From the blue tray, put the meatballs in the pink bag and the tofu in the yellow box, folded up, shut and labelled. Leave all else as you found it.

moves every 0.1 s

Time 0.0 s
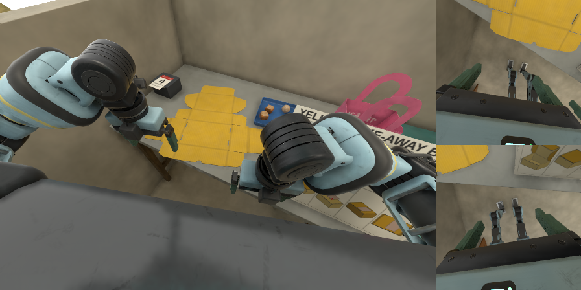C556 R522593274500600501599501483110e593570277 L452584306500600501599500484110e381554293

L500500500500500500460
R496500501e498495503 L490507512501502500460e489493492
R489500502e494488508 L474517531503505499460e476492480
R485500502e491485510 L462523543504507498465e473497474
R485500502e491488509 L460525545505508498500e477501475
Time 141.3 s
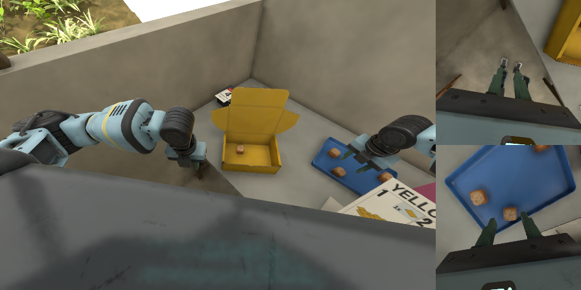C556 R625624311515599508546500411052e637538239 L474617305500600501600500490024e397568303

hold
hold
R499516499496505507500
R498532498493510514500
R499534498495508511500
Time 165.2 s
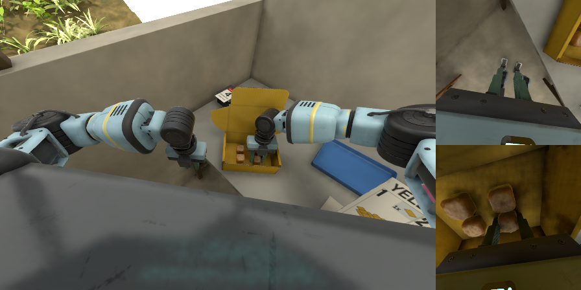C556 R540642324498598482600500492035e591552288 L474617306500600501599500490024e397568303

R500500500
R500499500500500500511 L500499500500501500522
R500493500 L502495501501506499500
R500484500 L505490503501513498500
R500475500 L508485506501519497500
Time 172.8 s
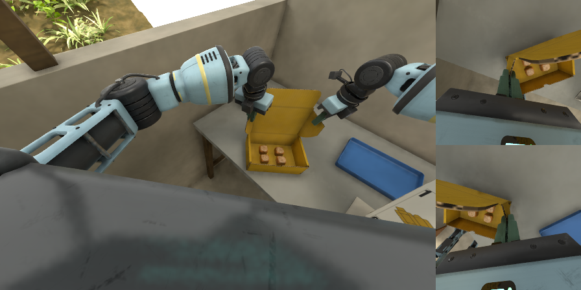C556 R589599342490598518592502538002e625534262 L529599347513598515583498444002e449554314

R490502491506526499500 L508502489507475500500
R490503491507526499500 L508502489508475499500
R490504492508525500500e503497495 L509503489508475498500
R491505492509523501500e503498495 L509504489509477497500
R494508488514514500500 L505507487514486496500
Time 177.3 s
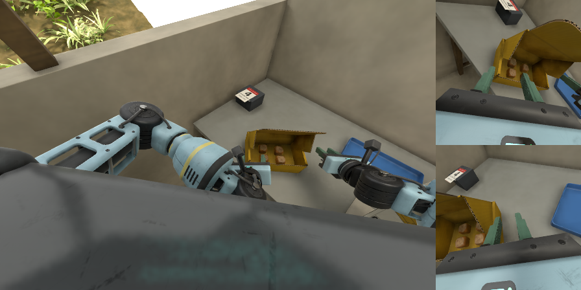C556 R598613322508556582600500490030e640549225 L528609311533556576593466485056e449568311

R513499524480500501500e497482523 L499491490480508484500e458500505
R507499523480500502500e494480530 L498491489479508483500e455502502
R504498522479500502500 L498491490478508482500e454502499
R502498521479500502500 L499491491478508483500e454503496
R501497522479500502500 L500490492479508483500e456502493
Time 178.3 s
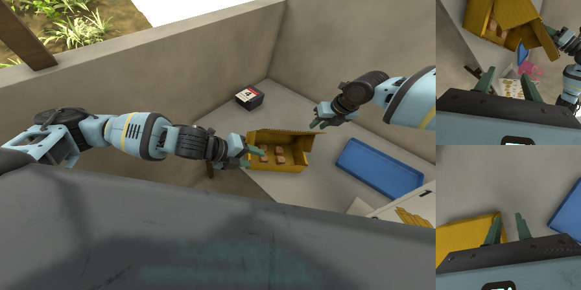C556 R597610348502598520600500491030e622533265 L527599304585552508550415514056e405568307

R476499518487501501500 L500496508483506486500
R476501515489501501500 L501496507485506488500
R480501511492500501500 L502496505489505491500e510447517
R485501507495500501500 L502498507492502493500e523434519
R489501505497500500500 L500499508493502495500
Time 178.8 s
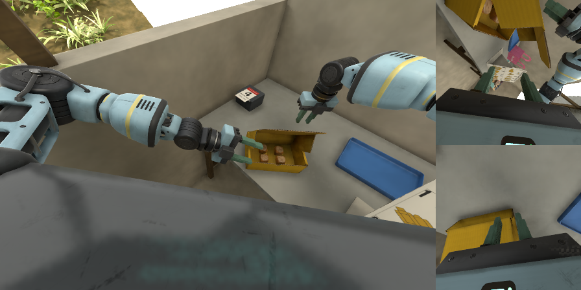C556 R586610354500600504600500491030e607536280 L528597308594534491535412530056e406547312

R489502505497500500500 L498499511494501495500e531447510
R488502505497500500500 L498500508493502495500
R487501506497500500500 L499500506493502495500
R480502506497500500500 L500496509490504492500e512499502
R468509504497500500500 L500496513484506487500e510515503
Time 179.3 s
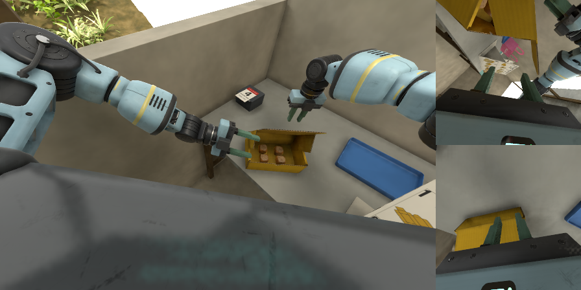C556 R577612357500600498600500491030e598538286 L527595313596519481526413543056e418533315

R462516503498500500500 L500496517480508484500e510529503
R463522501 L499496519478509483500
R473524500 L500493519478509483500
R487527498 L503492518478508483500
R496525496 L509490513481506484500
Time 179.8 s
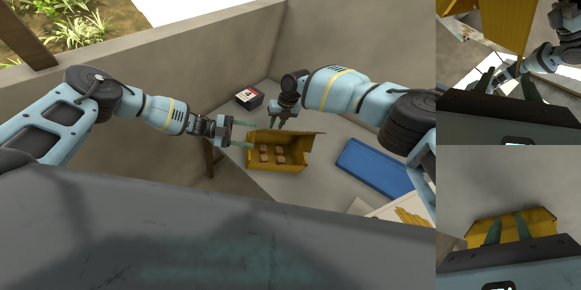C556 R563624357500600496600500491030e588545290 L528592323591478466511432572056e427550316

R499520494 L518489506487504488500
R499513492e504502498 L521489499492502493500
R500507490e507497498 L519491495
R499502492 L512495496
L505499498
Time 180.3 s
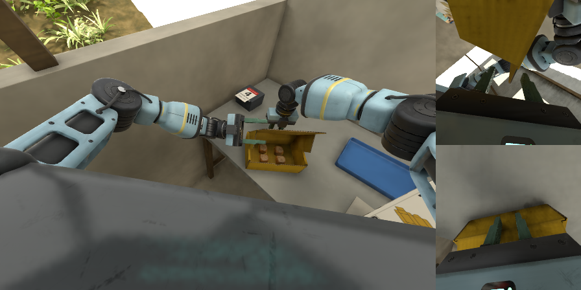C556 R562630353500600497600500491030e590547289 L537588323588467466507438578056e436556315

hold
R500499500 L500500500
hold
hold
hold
hold
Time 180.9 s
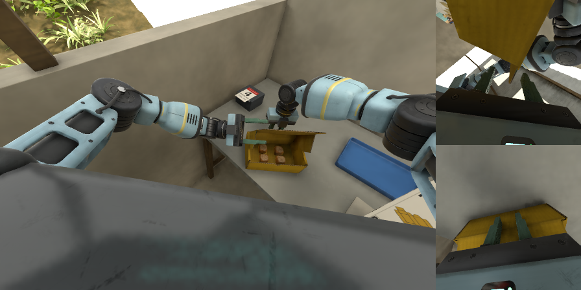C556 R562629353500600497600500491030e591547289 L537588322588467466507438578056e436556315

L499500501
hold
L500500501
hold
hold
R500500500500500500540 L500500500500501500460
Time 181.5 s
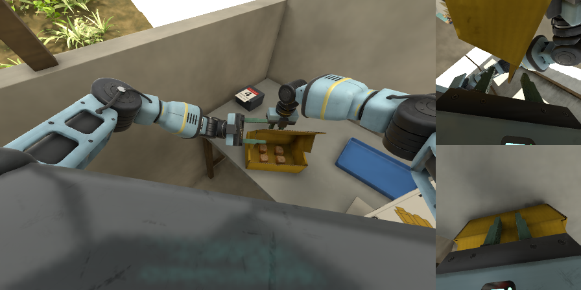C556 R562629353500600497600500491030e591547289 L537588323588467466507438578056e436556315

R500500500500500500540 L500501499502501500460
R500500500500500500540 L500504495514500499460
R500500500500500500540 L499508492527500497467e504492502
R500500500500500500540 L499510492533500497500e505489502
L499512492535500497500e501490502
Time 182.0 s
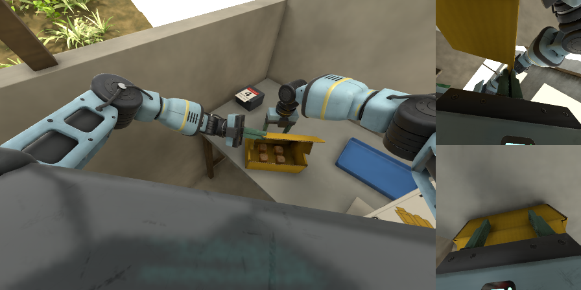C556 R562629353500600497600500491089e591547289 L536591320587477456505416553002e437554316

R500500499 L500512494535500497500e495495501
R500501497 L500513496534500497500
L499513498534500497500e491495501
L500513499535500497500e489495501
L500513500535500496500
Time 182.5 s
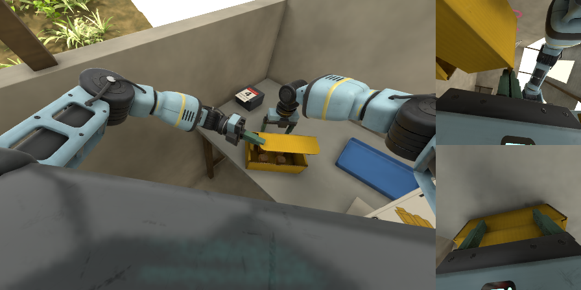C556 R562629352500600497600500491100e591546289 L536598317586504449499400491002e434551316

L500512502535500497500
L500512504535500497500
L500511505532500497500
L500507504520500498500
hold
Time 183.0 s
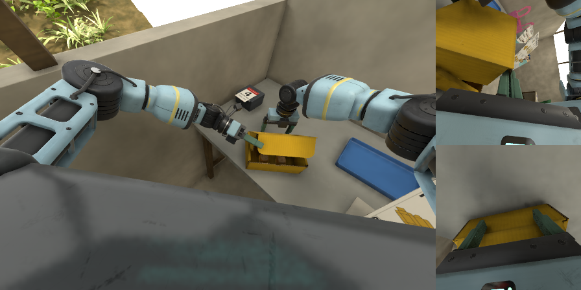C556 R562629352500600497600500491100e591546289 L536604319587526458494421439002e430547316

L500500500
hold
hold
hold
L499496498488500501524
L499492496476500502500
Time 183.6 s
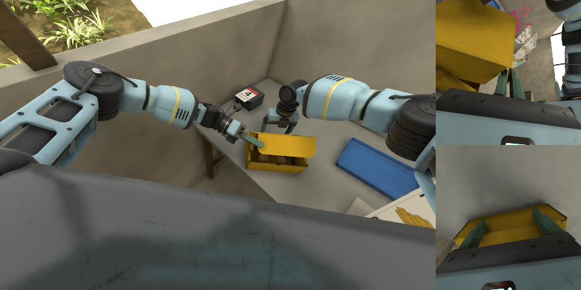C556 R562629352500600497600500491100e591546289 L536602319587521455495414450014e430548316

L500490496471500503500
L500491497470500504500
L500491497470501503500
L497491497473501503500
L483494500483500502500
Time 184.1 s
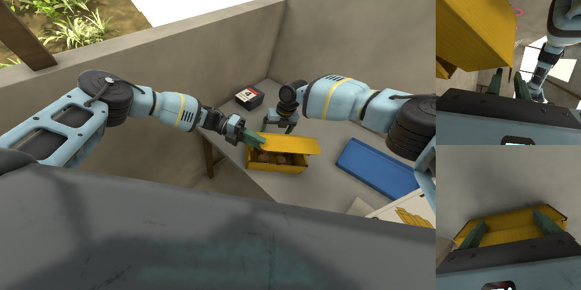C556 R562629352500600497600500491100e591546289 L535597317585501448501400500026e433552316

L471497502496499501500e477491500
L481495501511492504500e471473500
L497491499522485509500e470460499
L504489499525483511500e474458497
L504490499524483511500e480465495
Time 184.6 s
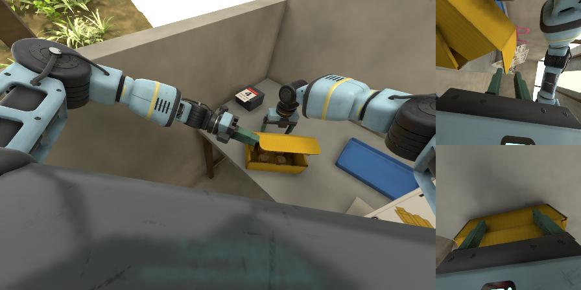C556 R562629352500600497600500491100e591546289 L529593317593524472516405473026e419538316

L503490500523484511500e479481494
L502491500521486510500
L501493499519487509500
L501490500519487509500e481538495
L503490501520486509500e494540497
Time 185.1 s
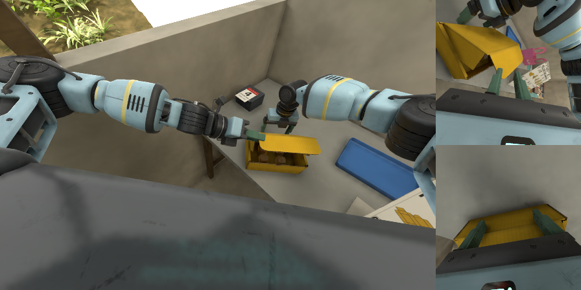C556 R562629352500600497600500491100e591546289 L530588317590543506540424449026e407542313

L506490501522485510500
L511488501522485509500
L528495498515489506500
L545504495507494502500e557512508
L542514493
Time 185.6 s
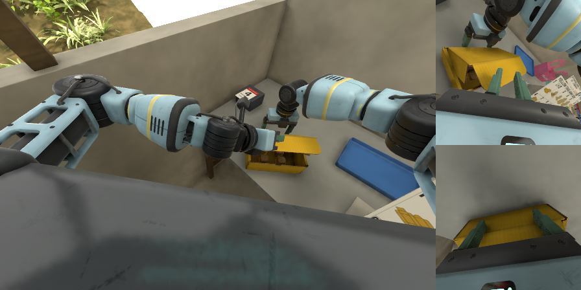C556 R562629352500600497600500491100e591546289 L545586315580547538560447440026e425553315

L527522493
L511527493
L502529494e505521495
L500530498e501518495
L501529504
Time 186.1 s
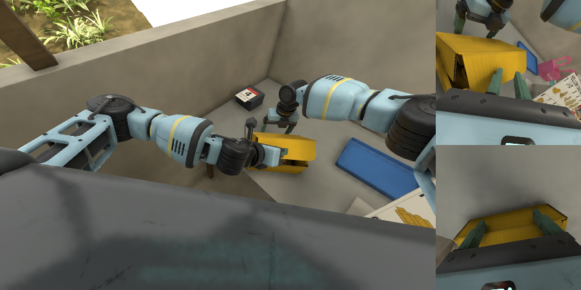C556 R562629352500600497600500491100e591546289 L550601313579547538560447440026e433564313

L501524507
L500520509
L500518506
L500520501500499501500
L499519497e502511495
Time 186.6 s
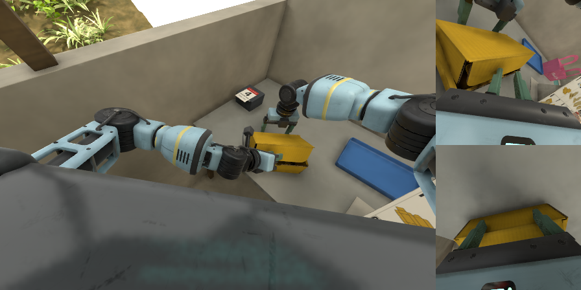C556 R562629353500600497600500491100e591546289 L550611314579547538560447440025e432572311

L499520495e501511495
L499520493e500514494
L498520490e500516492
L498512488e500511494
L499500486e501504498
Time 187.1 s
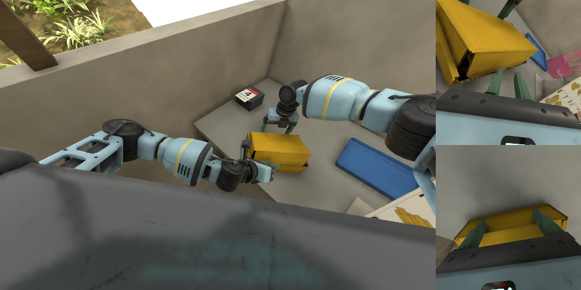C556 R562629353500600497600500491100e591546289 L549619309579547539561448440026e433579307

L499479490e501490505
L500460499e501476512
L503464514e501472513
L505479526e500477510
L504490522e499486505
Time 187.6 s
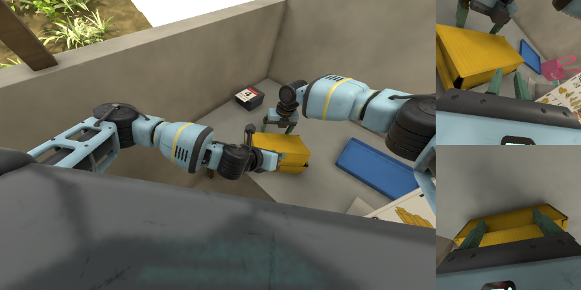C556 R562629352500600497600500491100e591546289 L550605314579547539561448440026e433569312

hold
L500499500
hold
hold
hold
R501497506 L504516506500499500500
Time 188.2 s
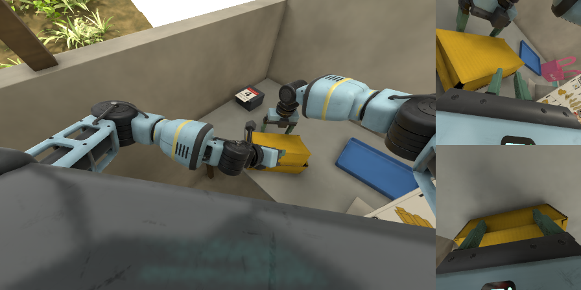C556 R562629352500600497600500491100e591546289 L550604315579547539561448440026e433568312

R503491511 L508531510500498500500
R504476509 L505534505e506521492
R505460505 L501529500e502517493
R510456499 L500522499e500514493
R514465495 L500516498e500510494
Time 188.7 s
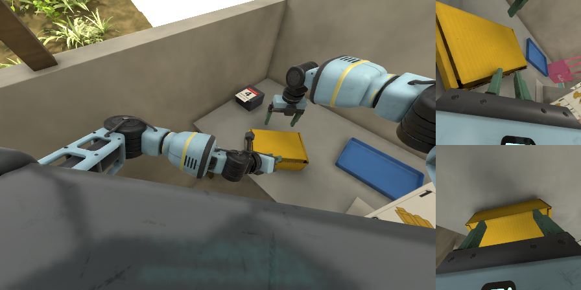C556 R565614356500600497600500491100e593539288 L552619317578547540562448441026e435577308

R510481496 L500509499
R504495499
hold
hold
R504496502501498494460 L500495500500500500475
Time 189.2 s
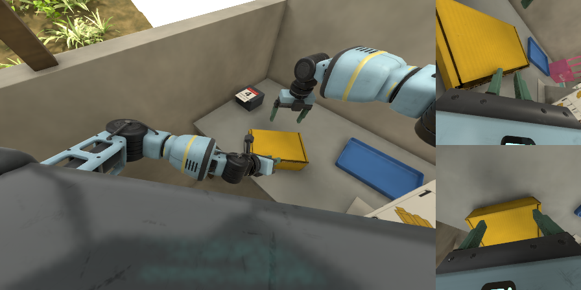C556 R568609355500600497600500491100e596536287 L552621317578547540562448441026e435579307

R508494503503495486460 L499487500499500501500
R511496504506493479460 L494480498497499504500
R515500505507491475460 L487481494494497508500
R516500505507491474462e482488506 L479486489490496514500e502462515
R516500505507491473500e483494506 L471491486486494520500
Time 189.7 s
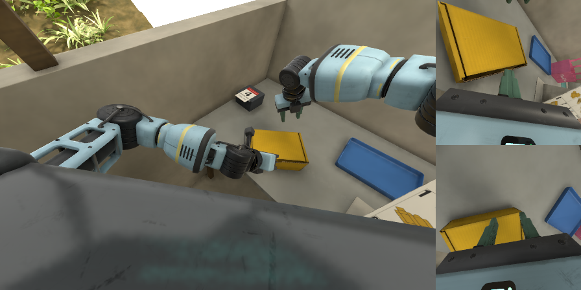C556 R575608357537592509593462502040e589530289 L547613314570560538570450448000e435567312

R515500506507490473500e486504506 L467494483485494522500
R514501506506490473500e490514505 L467496482484494522500
R514500506507491473500e492520505 L467496482484493523500
R513498507508491473500e492521504 L466495481484493523500
R512498506507490473500e492521503 L466495481485494522500
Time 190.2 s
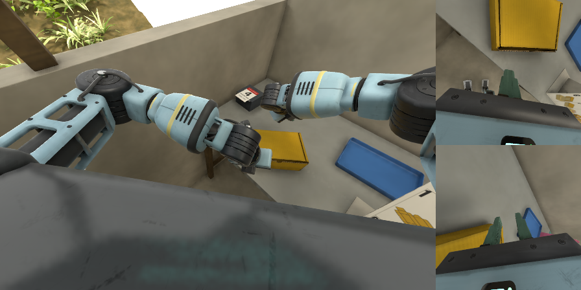C556 R583608360575560529561421508030e584537292 L528610304535591522591472471000e437549316

R511498506507490473500e492523502 L466494481485494522500
R511498506507490473500e491523502 L467493481484494522500
R509498505507491474500e493523501 L471492483486494520500
R505499503504495484500e497517500 L482495490491496512500
hold
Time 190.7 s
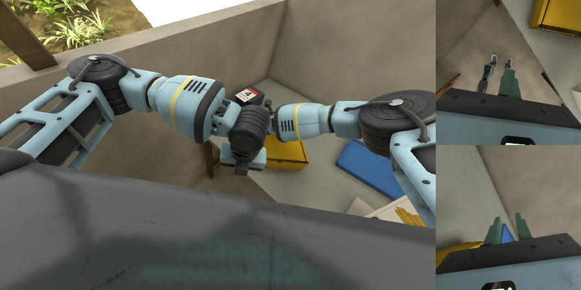C556 R587607363586520546520402505030e580549292 L513607295502600501599499483000e439544317

hold
R500500500
hold
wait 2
R501500500 L500500499
hold
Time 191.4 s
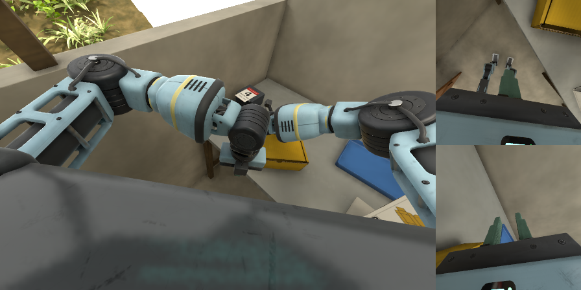C556 R588607363587519546519402505030e580549292 L513607295500600500599500484000e439544317

L500500500
hold
hold
B501500504
B503499515
B506498530
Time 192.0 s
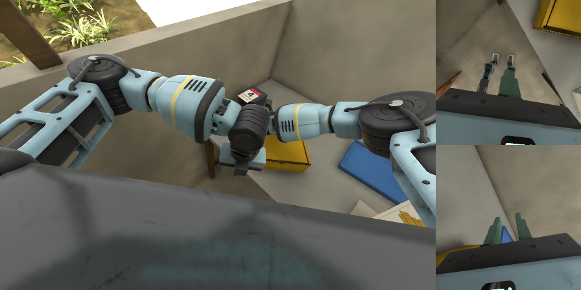C556 R588607363587519546519402504030e581549291 L513607295500600500599500484000e440544317

B510497544
B512496556
B514496565
B515496569
B515496569
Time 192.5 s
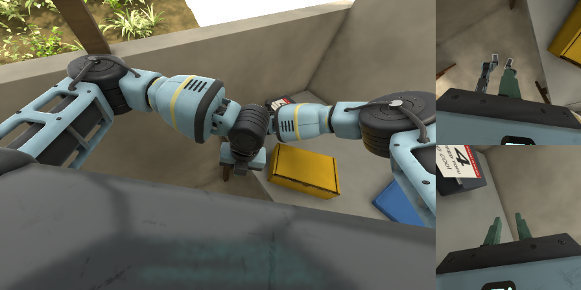C556 R588607363587519546519402504030e582549289 L513607295500600500599500484000e442544317

B514496565
B512496558
B510497548
R500500499 B507498535
B504499520
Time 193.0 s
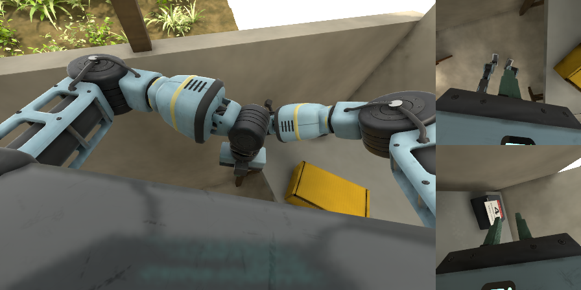C556 R588607363587519546519402505030e581549291 L513607295500600500599500484000e440543317

hold
hold
hold
hold
hold
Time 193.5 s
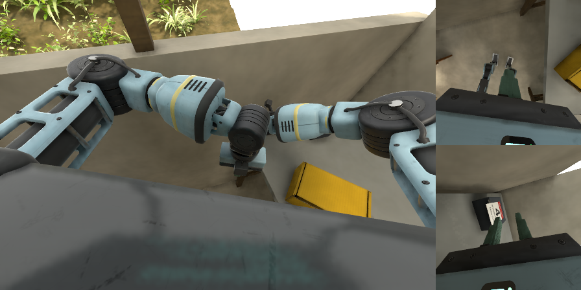C556 R588607363587519546519402505030e580549292 L513607295500600500599500484000e439544317

R504523501501500498500e498525497
R509543502501499496500e494547493
R517545503500499496500e497547490
R524529506e502534489
R525519505500499499500e505521491
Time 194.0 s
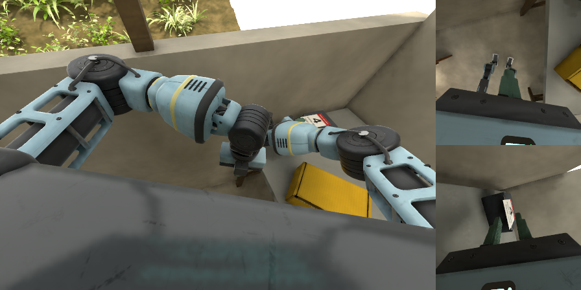C556 R596624365587514547514401504030e579567289 L513607295500600500599500484000e439544317

R522507505e506508495
R517504504e505503498
R513503503500500500500e504502499
hold
R502500500
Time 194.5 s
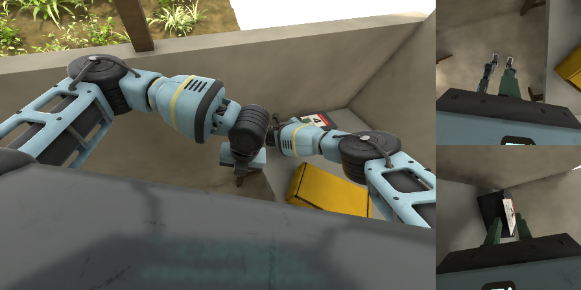C556 R603625366587514547514401504030e581569287 L513607295500600500599500484000e439544317

hold
hold
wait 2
R500500500500500500470
hold
hold
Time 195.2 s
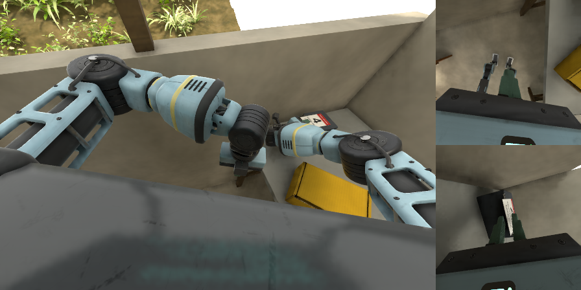C556 R603625366587514547514401503009e582569287 L513607295500600500599500484000e439544317

hold
hold
hold
R500500500
R499496500
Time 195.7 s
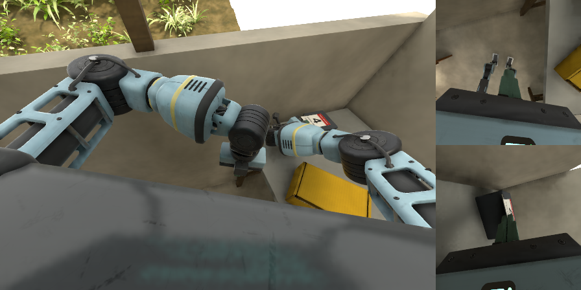C556 R604625366587513547513401503000e582569287 L513607295500600500599500484000e439544317

R497488500
R495480499
R491473498500498500500
R489465497500496500500
R485461496500493500500e519466500
